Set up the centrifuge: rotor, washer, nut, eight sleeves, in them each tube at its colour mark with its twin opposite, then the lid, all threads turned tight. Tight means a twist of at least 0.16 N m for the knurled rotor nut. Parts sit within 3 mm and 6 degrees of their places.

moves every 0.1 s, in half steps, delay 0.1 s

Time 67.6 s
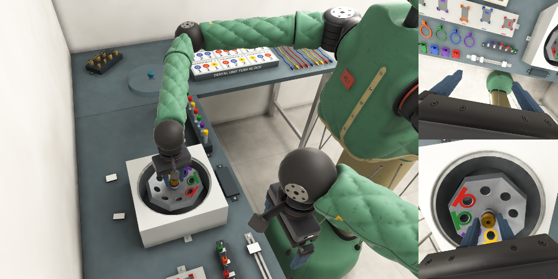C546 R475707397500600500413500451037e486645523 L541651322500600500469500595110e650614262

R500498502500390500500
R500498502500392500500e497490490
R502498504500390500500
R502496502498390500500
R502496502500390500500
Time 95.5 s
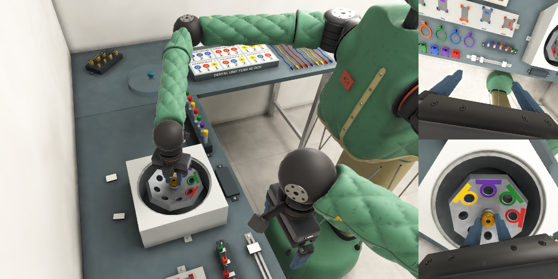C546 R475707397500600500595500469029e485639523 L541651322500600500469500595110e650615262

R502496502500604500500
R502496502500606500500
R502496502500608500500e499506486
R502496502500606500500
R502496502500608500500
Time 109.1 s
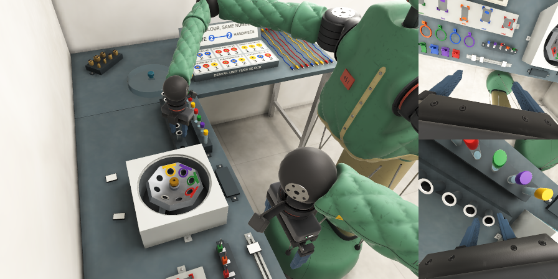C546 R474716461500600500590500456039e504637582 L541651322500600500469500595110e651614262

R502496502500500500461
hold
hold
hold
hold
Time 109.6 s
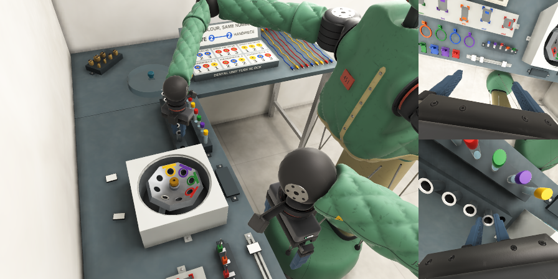C546 R474716461500600500590500456024e504637582 L541651322500600500469500595110e651614262

hold
R500492502
R500478502
R502454502
R502426502
R502408498502500500500
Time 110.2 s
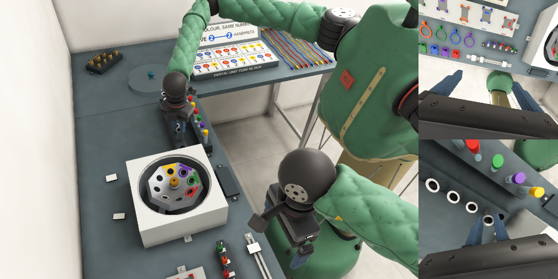C546 R474709461500600500590500456024e505635583 L541651322500600500469500595110e651614262

R501402488504500498500e485458475 Le488500501
R502408466510500495500
R501418440516500491500
R502438418521500489500
R503454404523500489500
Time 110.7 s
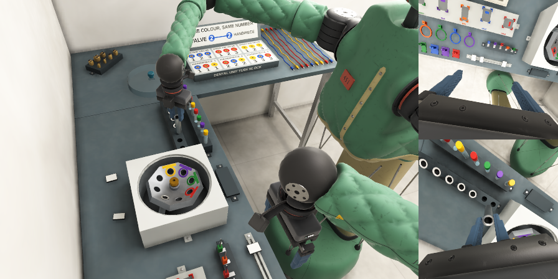C546 R474687452505600508590500456024e500625574 L541651322500600500468500595110e651614262

R505472398524500491500e446478349
R507490396522500491500e456484348
R509502397522500491500e464492344
R509506397521500489500e476472341
R506500394521500489500e487444330
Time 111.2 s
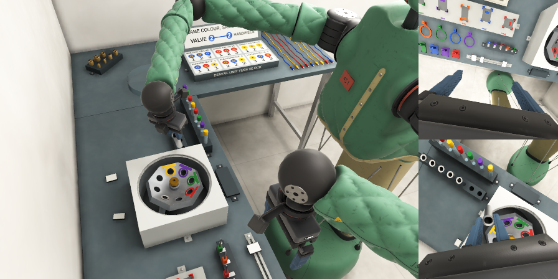C546 R475683424514595529590500456024e487619537 L541651322500600500468500595110e650615262

R504504394522500491500e499446328
R505508406518500493500e508456341
R506524432514500493500e510486375
R506532466508500496500e504516420
R504536494
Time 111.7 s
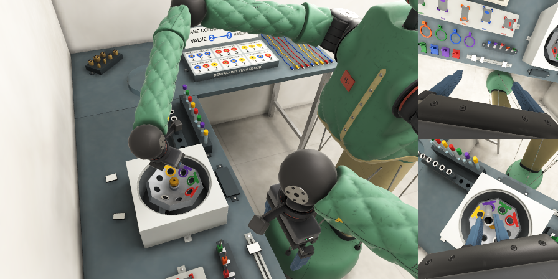C546 R476687401522587545590500456024e487606500 L541651322500600500469500595110e650614262

R502528508
R502514508
hold
hold
hold
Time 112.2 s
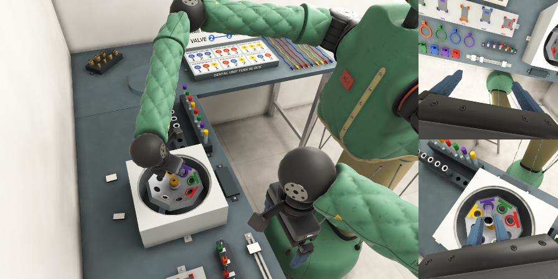C546 R477692400522587545590500456024e487609497 L541651322500600500468500595110e650614262

hold
hold
R500496506
R502496506
hold
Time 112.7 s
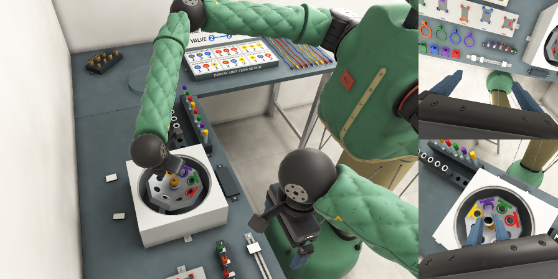C546 R477692401522587545590500456024e487609497 L541651322500600500468500595110e650614262

hold
hold
R502506506
R505518512
R509530522
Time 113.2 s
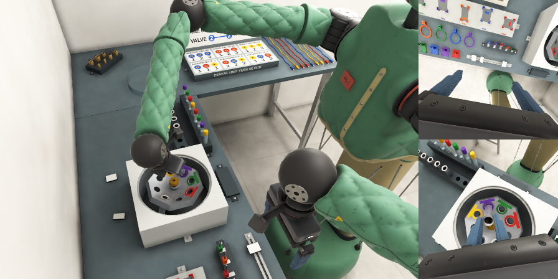C546 R477693401522587545590500456024e487609497 L541651322500600500468500595110e650614262

R513540527
R516552531
R518560535502500502500
R516550531
R511536523
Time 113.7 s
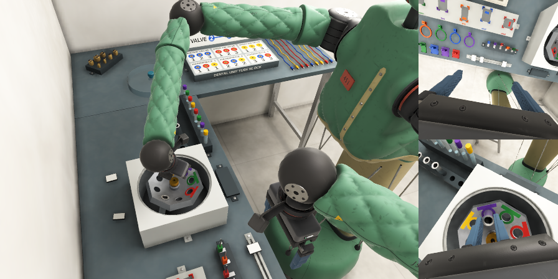C546 R480706408521587545590501456024e486615502 L541651322500600500469500595110e650614262

R507518514
R504508508500498500510
R502500504500498500506
R502498502500500500500
hold
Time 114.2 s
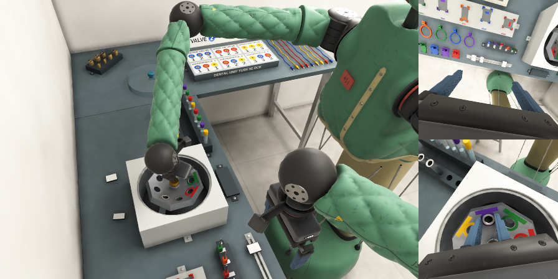C546 R481710410521586546590501457031e485618504 L541651322500600500468500595110e650614262

R502500504
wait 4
R498484498
R496470492500500500509e503490480
R494452494498498500500e503480486
R492444508496494500500e502478504
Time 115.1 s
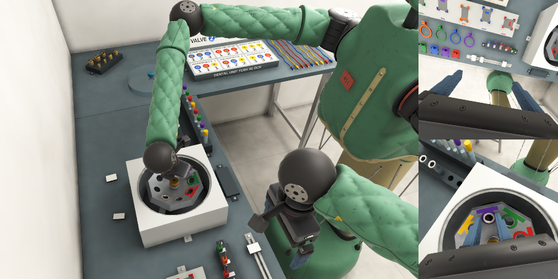C546 R481708409521586546590501456038e486616503 L541651322500600500469500595110e650614262

R490456543490486501500e500480544
R488482579484480501500
R485496603480474501500
R486496607480472501500
R486498607480470501500
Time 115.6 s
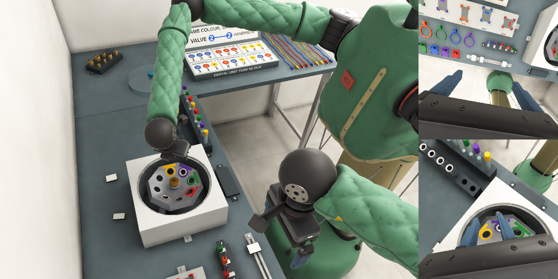C546 R478700422515591539595498470039e486611521 L541651322500600500469500595110e650614262

R487498605480470501500e520508617
R487498605480472501500e528508621
R487498607480472501500e534514620
R487498607480472501500e542516624
R487498607480470501500e548518622
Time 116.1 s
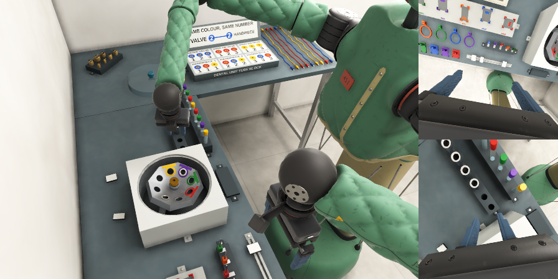C546 R474700449505597524600496497039e493611556 L541651322500600500468500595110e651614262

R489504597480472501500e550524608
R492512577482474501500e542528584
R494528548482474501500e531532558
R497542520484476501500e516532531
R500550506488482499500
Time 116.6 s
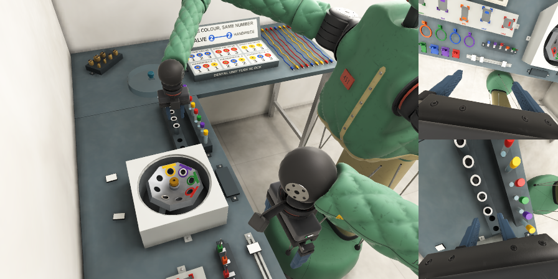C546 R471705471500600506597499525039e507618586 L541651323500600500468500595110e651614262

R500546500490488501500
R502536500494494500500
R504530502
R502516502
hold
